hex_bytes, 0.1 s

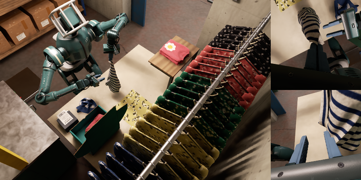R -235 1291 941, 58 47 67, 75 0 -66, 35. L -149 1094 963, -14 99 -10, -97 -15 -18, 2. Base. Camera 1501, 2 84 54, 100 -3 0

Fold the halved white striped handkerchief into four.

818810884800800800AEC800800800800800800FF2800800800
